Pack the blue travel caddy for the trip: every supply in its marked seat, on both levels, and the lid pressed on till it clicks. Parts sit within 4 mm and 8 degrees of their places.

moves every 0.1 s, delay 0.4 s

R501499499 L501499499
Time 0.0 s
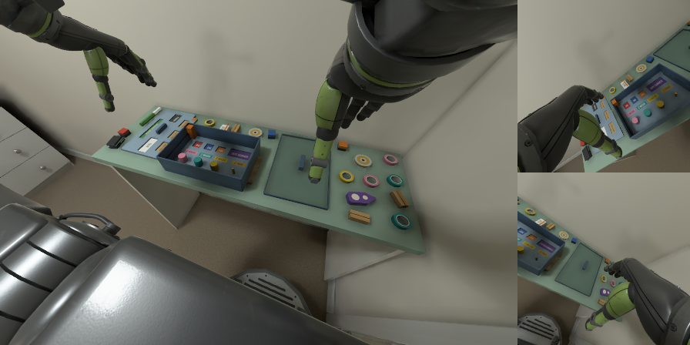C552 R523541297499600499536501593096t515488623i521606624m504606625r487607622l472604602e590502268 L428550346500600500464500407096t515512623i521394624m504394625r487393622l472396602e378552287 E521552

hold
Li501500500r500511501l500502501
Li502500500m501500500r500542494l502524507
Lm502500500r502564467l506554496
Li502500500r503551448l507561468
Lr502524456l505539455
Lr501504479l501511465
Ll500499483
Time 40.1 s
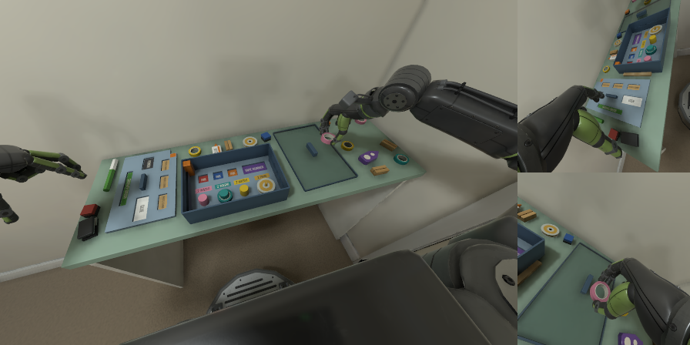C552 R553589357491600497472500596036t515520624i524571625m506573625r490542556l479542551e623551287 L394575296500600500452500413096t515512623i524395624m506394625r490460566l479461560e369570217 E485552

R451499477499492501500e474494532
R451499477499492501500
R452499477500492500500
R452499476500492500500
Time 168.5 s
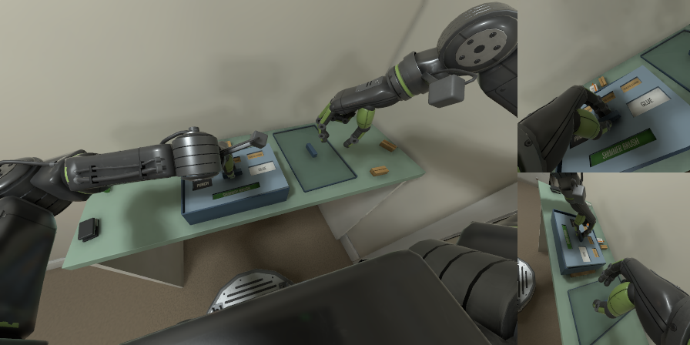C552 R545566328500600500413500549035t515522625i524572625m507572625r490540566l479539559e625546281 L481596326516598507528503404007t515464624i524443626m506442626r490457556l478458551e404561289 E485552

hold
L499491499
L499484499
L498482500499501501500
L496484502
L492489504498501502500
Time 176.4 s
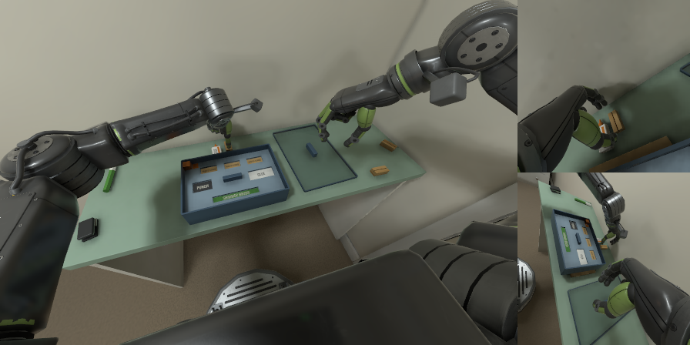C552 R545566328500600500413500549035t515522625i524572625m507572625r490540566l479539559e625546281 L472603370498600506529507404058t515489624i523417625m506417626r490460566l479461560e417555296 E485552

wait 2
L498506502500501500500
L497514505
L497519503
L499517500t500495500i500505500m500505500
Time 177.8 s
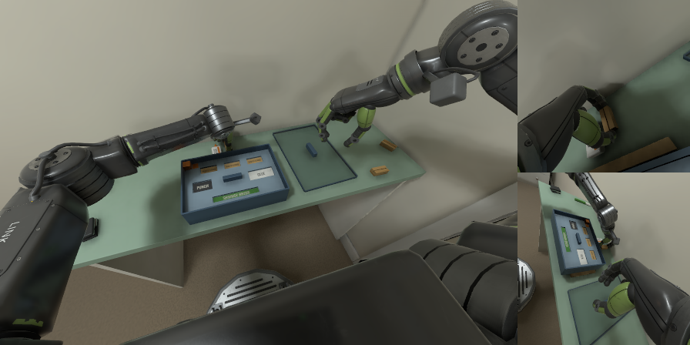C552 R545566328500600500413500549035t515522625i524572625m507572625r490540566l479539559e625546281 L471613371498600507528507404049t515486624i523422625m506422625r490460566l479461560e417562295 E485552

L499499499r500500497
L499498499t501480497i499510499m499510498r500500497l501500497
L499496500
L499488499r500500497
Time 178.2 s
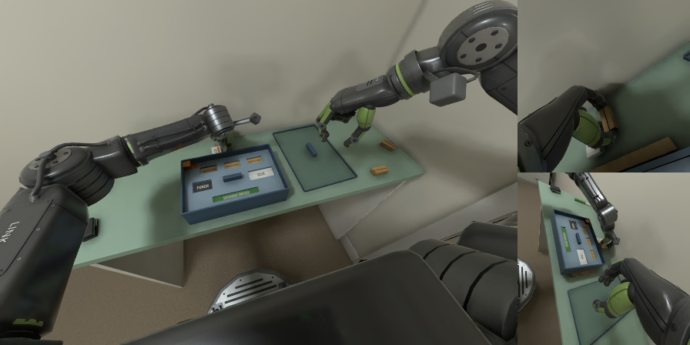C552 R545566328500600500413500549035t515522625i524572625m507572625r490540566l479539559e625546281 L471613371498600506528507404046t515485624i524423625m506423625r490460565l479461558e417562295 E485552

L500477499r500500497l500500498
L500464497500502500500e496479500
L499455495500504500500e495474500
L497461491500510500500r499499498l500499499e486480495
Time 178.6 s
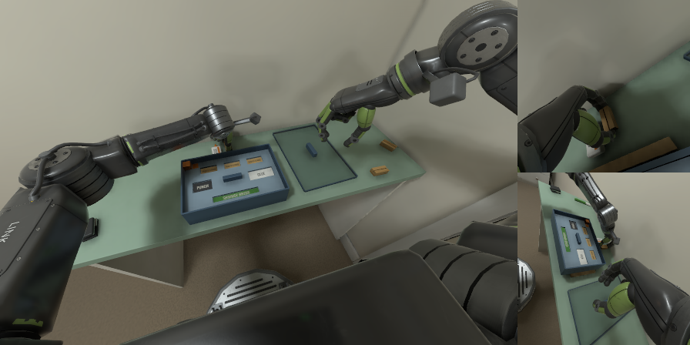C552 R545566328500600500413500549035t515522625i524572625m507572625r490540566l479539559e625546281 L471613371498600506528507404045t515484624i523424625m506424625r490460561l480461555e417561295 E485552

L495473486500516500500
L494487484500518500500
L495491484500519499500r500499499l500499499
L495496484500519499500
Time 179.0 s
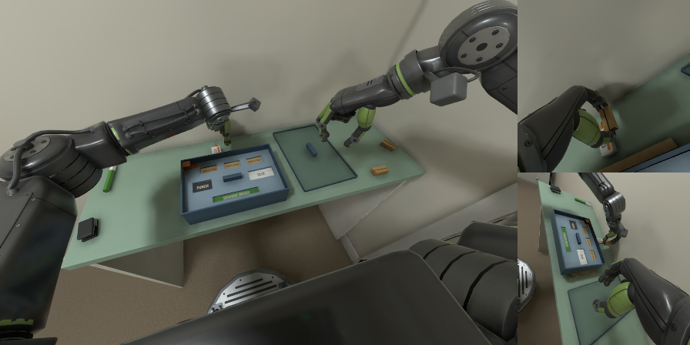C552 R545566328500600500413500549035t515522625i524572625m507572625r490540566l479539559e625546281 L471602371498600507526507404045t515484625i523424625m506424625r491460558l479461553e416554295 E485552

L495498484500519500500
L495499483500518500500r500498499l500499499
L495499483500518500500
L495499484500519500500
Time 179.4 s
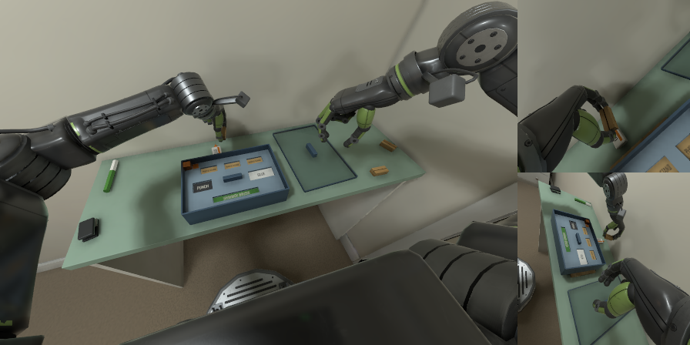C552 R545566328500600500413500549035t515522625i524572625m507572625r490540566l479539559e625546281 L469592365500600507500507400045t515484625i523424625m506424625r490459557l479460552e406552291 E485552

L495499484500519500500e485501488
L494499484499519499500e487500489
L494499484499519499500e487502488
L495499484500518499500
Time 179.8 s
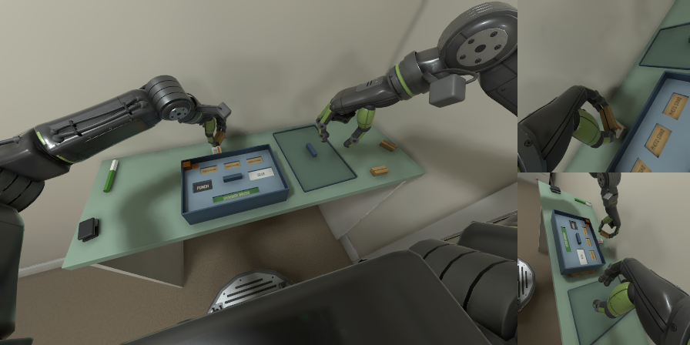C552 R545566328500600500413500549035t515522625i524572625m507572625r490540566l479539559e625546281 L467592358501600507473507404045t515484625i523424625m506424625r490457556l478458551e398553285 E485552

L495500484500518500500
L494499484500519500500
L495498484500519500500
L495499484500519500500
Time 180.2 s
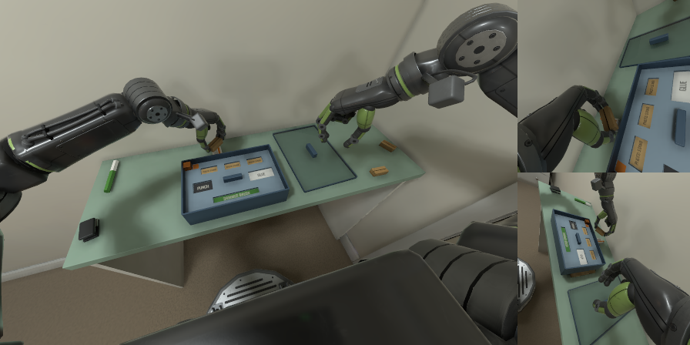C552 R545567328500600500413500549035t515522625i524572625m507572625r490540566l479539559e625546281 L466592353503600506450507414045t515484625i523424625m506424625r490457556l478458550e391554280 E485552

L495500484500519500500
L494501484500518500500
L494502484499518500500
L495505485499517500500
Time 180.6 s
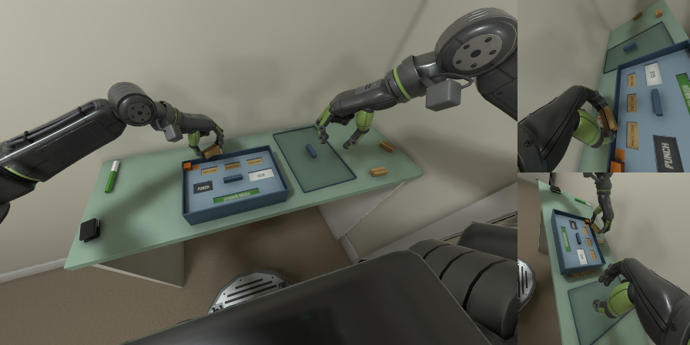C552 R545568328500600500413500549035t515522625i524572625m507572625r490540566l479539559e625547281 L464593346505600505428507431045t515484625i523424625m506424625r490457556l478458550e388557276 E485552

L496509487500516500500
L496513490500512500500
L497514494500507500500
L498510496
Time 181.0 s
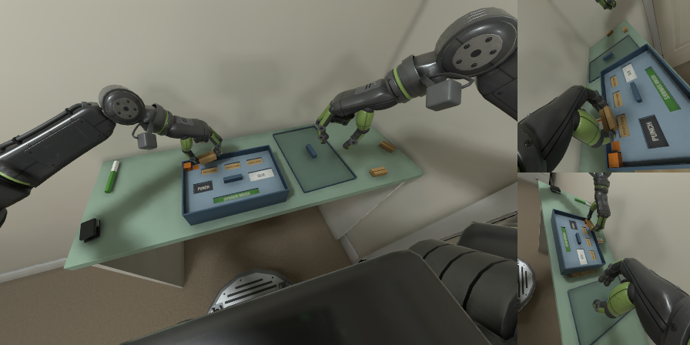C552 R545568328500600500413500549035t515522625i524572625m507572625r490540566l479539559e625546281 L462594339506600503411507456045t515484625i523424625m506424625r490457556l478458550e386560273 E485552

L499505498500501500500
hold
hold
L500499498
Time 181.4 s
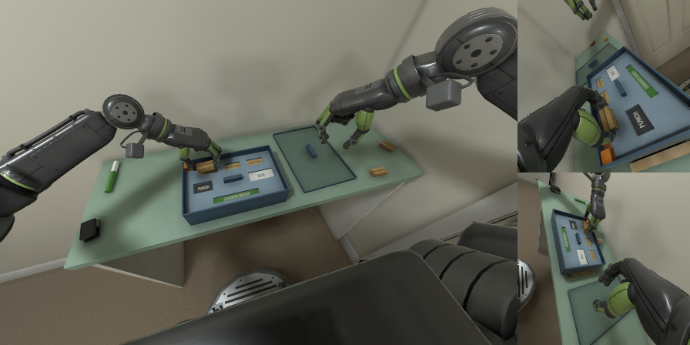C552 R545568328500600500413500549035t515522625i524572625m507572625r490540566l479539559e625546281 L460599335507600502404507473045t515484625i523424625m506424625r490457556l478458550e386564272 E485552

hold
L499499499
hold
hold
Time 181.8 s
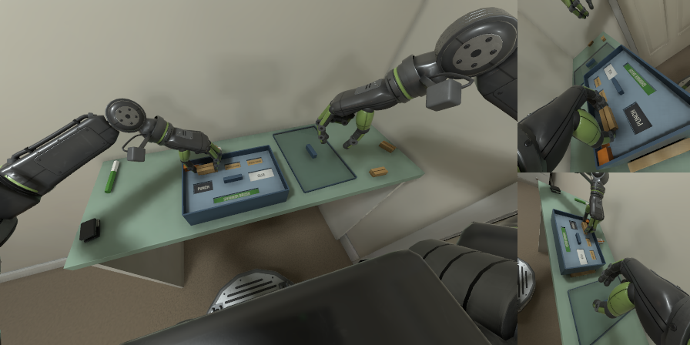C552 R545568328500600500413500549035t515522625i524572625m507572625r490540566l479539559e625546281 L460600335507600502404507473045t515484625i523424625m506424625r490457556l478458550e386565272 E485552

hold
Re499505502 L501501502500501500500e503506504
L503504506500502500500e506507507
L502504504
L500501501
L500502500
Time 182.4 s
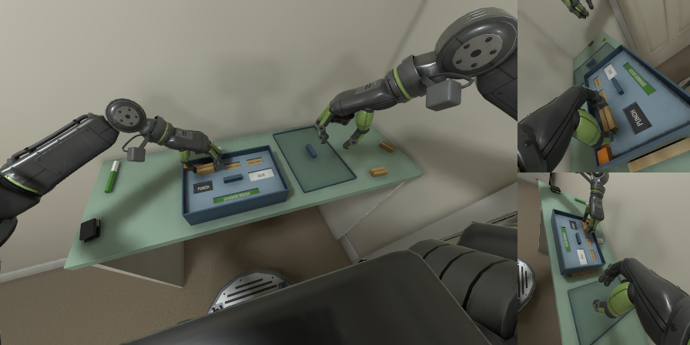C552 R545568328500600500413500549035t515522625i524572625m507572625r490540566l479539559e625546281 L460600335507600502404507473045t515484625i523424625m506424625r490457556l478458550e386565272 E485552

L501502501
hold
L499499499
L499499498
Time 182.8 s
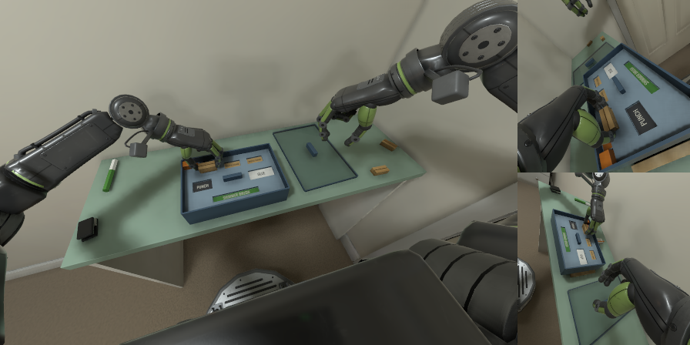C552 R545566328500600500413500549035t515522625i524572625m507572625r490540566l479539559e625546281 L461600337507600501403507475045t515484625i523424625m506424625r490457556l478458550e387565274 E485552

L499500498
hold
hold
hold
hold
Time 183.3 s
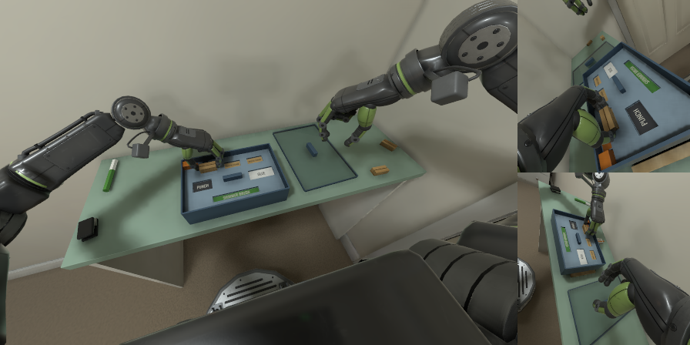C552 R545566328500600500413500549035t515522625i524572625m507572625r490540566l479539559e625546281 L461601337507600501403507475045t515484625i523424625m506424625r490457556l478458550e388565274 E485552

hold
Lt500490499i500505499m500505499
Lt500501500i500501500m500501500
Lt500502500i500498500m500498500
Lt500504500i500496500m500496500
Lt500505500i500494500m500494500r500501502l500501501
Lr500503503l501502505
Li500498500m500498500r500501505l500501504
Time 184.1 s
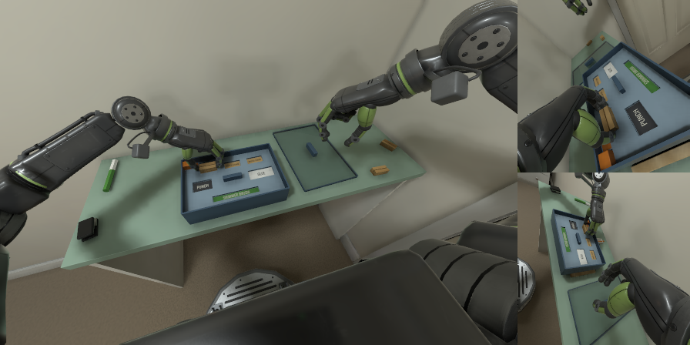C552 R545566328500600500413500549035t515522625i524572625m507572625r490540566l479539559e625546281 L461601337507600501403507475047t515485625i524423625m506423626r490457556l478458550e388565274 E485552

Lr500501503l501502504
L499494499r499499505l500501504
L499483499r500501505l501501504
L493474495t500500499r500501505l500499503
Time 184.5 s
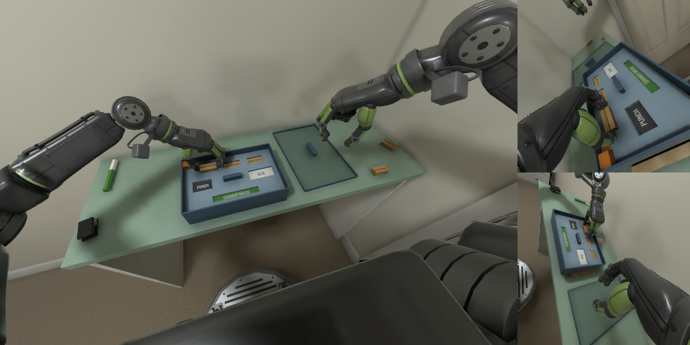C552 R545566328500600500413500549035t515522625i524572625m507572625r490540566l479539559e625546281 L461601337507600501403507475056t515488624i524417626m506417626r490459558l478460553e388565274 E485552

L482472487500498501500t500499500l501500502
L468477479500497501500t500495500i500505500m500505500l500500501
L459486473499496501500t500494500e473491465
L454494470499495501500t500495500i500505500m500505500
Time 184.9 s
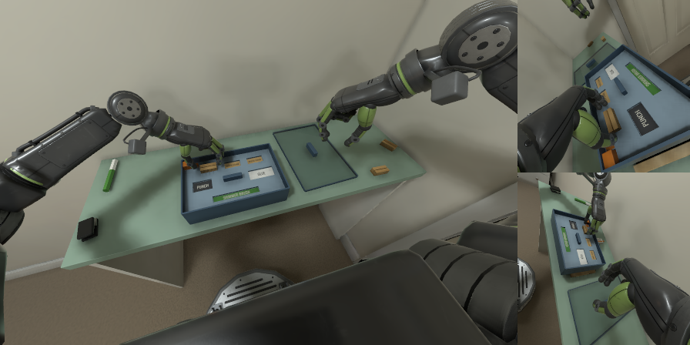C552 R545566328500600500413500549035t515522625i524572625m507572625r490540566l479539559e625546281 L461598337507600502403507475058t515490625i524418626m506417626r490459563l478461558e388564275 E485552

L453497470499495502500t500496500i500505500m500505500
L453498470499496502500t500496500
L453499470499496502500t500499500i500501500m500501500
L453500470499496502500t500494499i500503499m500503499r500500499l501500499
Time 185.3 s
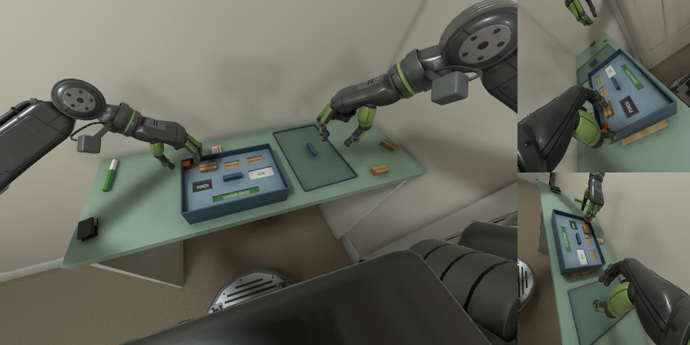C552 R545565328500600500413500549035t515522625i524572625m507572625r490540566l479539559e625546281 L447589328505600502405505470049t515485624i524422626m506422626r490460566l478461560e380559265 E485552

L454499471499495502500t500498500i500501500m500501500r500499500l501500500
L453500471499495502500t500495499i500503499m500504499r500500499l500500499
L454501471498495502500t500501500i500499500m500499500r500500501l500500501
L454505471498496502500
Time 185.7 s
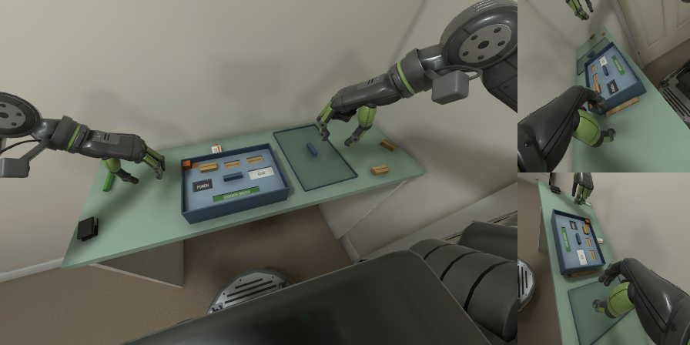C552 R545565328500600500413500549035t515522625i524572625m507572625r490540566l479539559e625546281 L426588315502600501407502464042t515482624i524425626m506425626r490460566l478461560e371558246 E485552

L454510472499496502500t500502501
L459517475499496501500
L466525480499496501500
L477528486
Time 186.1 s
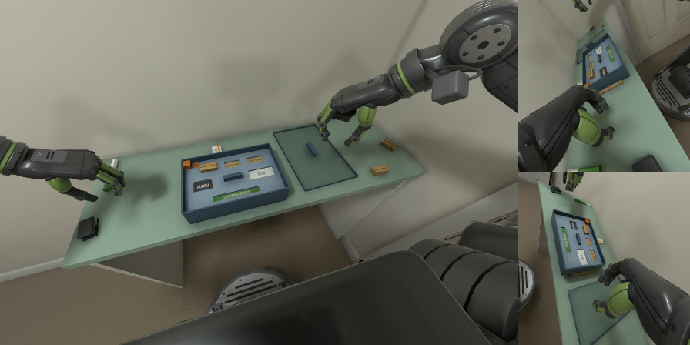C552 R545565328500600500413500549035t515522625i524572625m507572625r490540566l479539559e625546282 L406589303499600500410499457036t515478624i524427625m506427625r490460566l479461559e367556227 E485552

L488526492499499501500
L496519498
L499511500
L499504500
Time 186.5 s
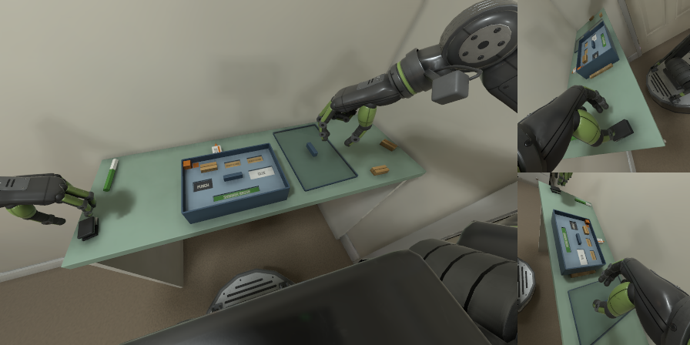C552 R545565328500600500413500549035t515522625i524572625m507572625r490540566l479539559e625546282 L391596294498600499412498452039t515480625i524426625m506426625r490460567l479461560e367553212 E485552

hold
L500499500
hold
hold
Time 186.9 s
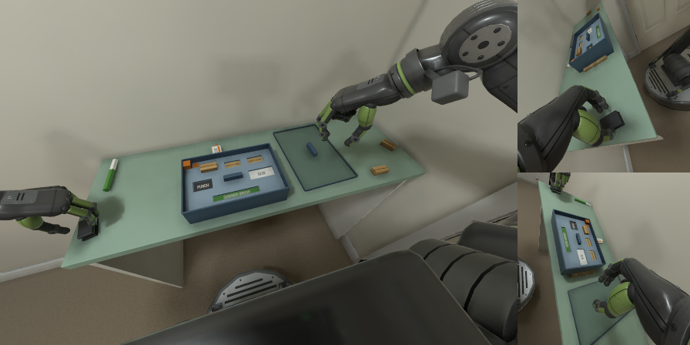C552 R545565328500600500413500549035t515522625i524572625m507572625r490540566l479539559e625546282 L388605292497600498412497452039t515480625i524426625m506426625r490460567l479461560e368553209 E485552

hold
hold
hold
L501500501
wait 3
L501501501504500502500
L500503501507501504500
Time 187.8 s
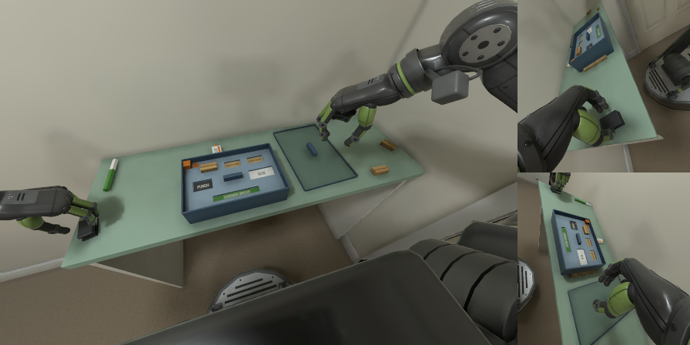C552 R545565328500600500413500549035t515522625i524572625m507572625r490540566l479539559e625546282 L388605292497600498412497452039t515480625i524426625m506426625r490460567l479461560e368553209 E485552

L500504500509501505500
L500506500510501505500
L500509500509501505500
L500512500507501504500t500494500i500504500m500504500
L500509500
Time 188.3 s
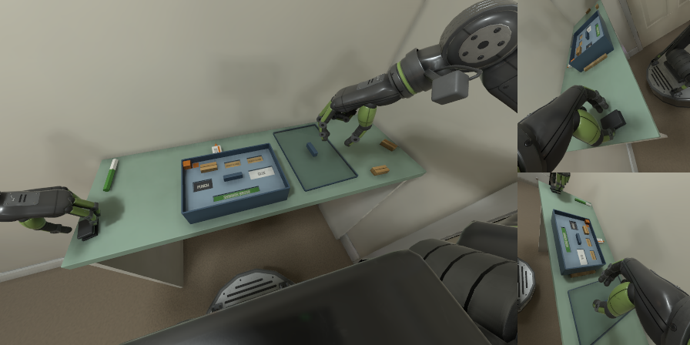C552 R545565328500600500413500549035t515522625i524572625m507572625r490540566l479539559e625546282 L388606292494600503412497452039t515480625i524426625m506426625r490460567l479461560e368553208 E485552

L500505500t500494500m500504500
Lt500500499i500499500
Lt501491498i500503500m500503499r500500498l500500499
Lt502481495i499508499m500508498r500500497l501500497
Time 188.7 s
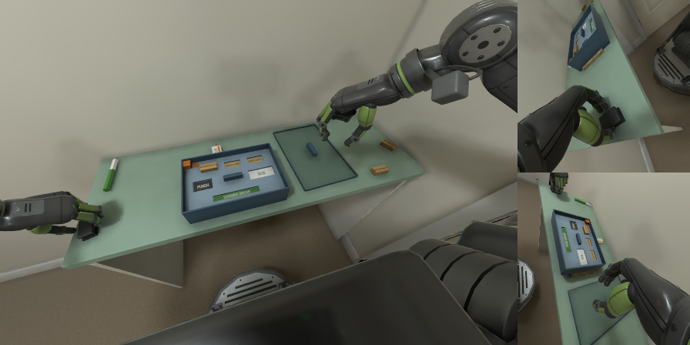C552 R545565328500600500413500549035t515522625i524572625m507572625r490540566l479539559e625546282 L387610293488598516412496453037t515479625i524427625m506427625r490460567l479461560e369551203 E485552

Lt502474492i499512497m500511496
L500498501m500512496r500500497l501500497
L500489500i499513497m500513496r500500497l501500497
L501477501500501500500t502476492r500500497
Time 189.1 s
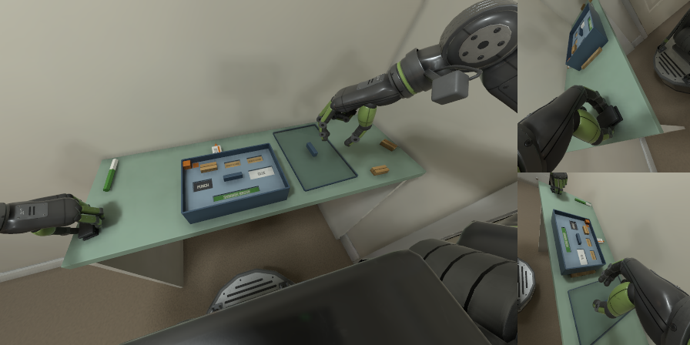C552 R545565328500600500413500549035t515522625i524572625m507572625r490540566l479539559e625546282 L387611293487598517412497453032t515476624i524429625m506429625r490460566l479461560e369550203 E485552

L504462501500503500500r500500497l500500498
L508454503500505500500r500500497l500500498
L515462506500511500500
L522476509500517500500r500499498l500499498
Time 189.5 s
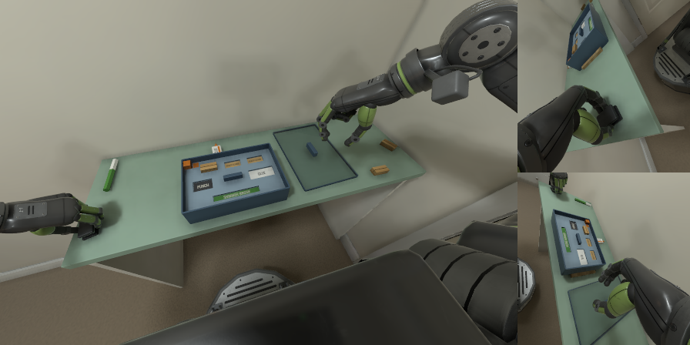C552 R545565328500600500413500549035t515522625i524572625m507572625r490540566l479539559e625546282 L387610293487598517412497453029t515473624i524430625m506430625r490460562l479461556e369550202 E485552

L526487511500519500500e494508530
L526493512500520500500e495507532
L526497512499520500500r499499498l500499499e497506533
L526499511499520500500
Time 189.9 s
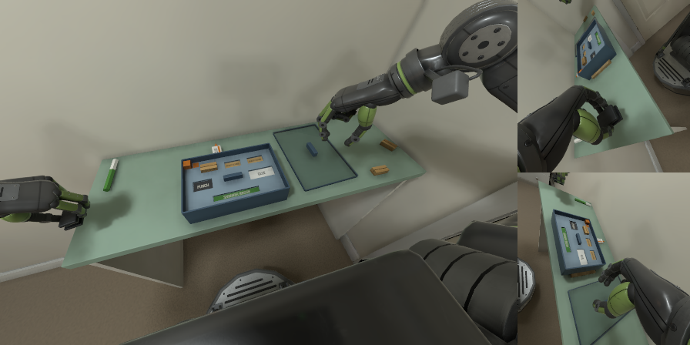C552 R545565328500600500413500549035t515522625i524572625m507572625r490540566l479539559e625546282 L391593294489598518408497461028t515473624i524430625m507430625r491460559l479461553e368551205 E485552

L526499511500519500500
L526499511500519500500t503476492r500498499l500499499
L526499511500520500500
L527499511500520500500
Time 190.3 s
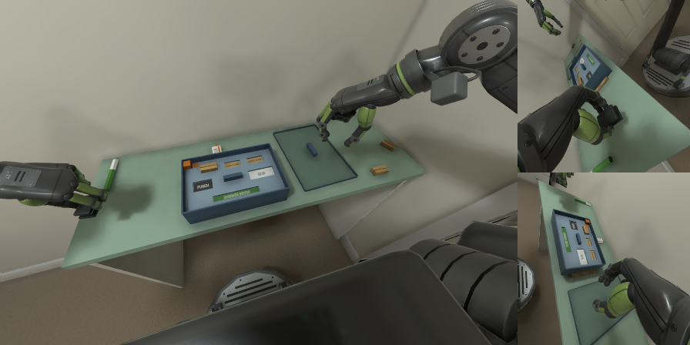C552 R545566328500600500413500549035t515522625i524572625m507572625r490540566l479539559e625546282 L402590299494598520401497489028t515473624i524430625m507430625r490459557l479460552e367554218 E485552

L526499511500519500500
L526500511500519500500
L526500510500520500500
L526499510500520500500
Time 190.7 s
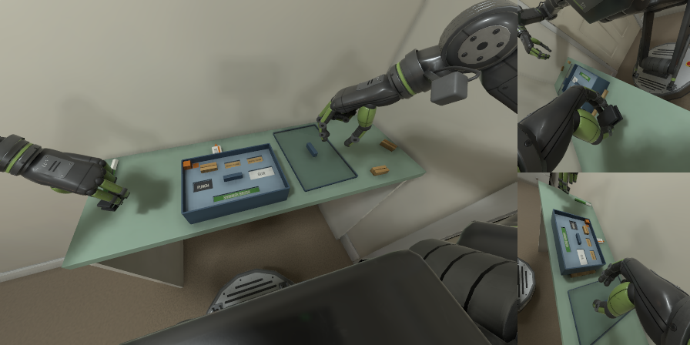C552 R545566328500600500413500549035t515522625i524572625m507572625r490540566l479539559e625546282 L414590304501598521402497519028t516473624i524430625m507430625r490457556l478458551e368557233 E485552

L526499511500520500500e515499535
L525499511500519500500
L525499511500519500500
L526499511501520500500
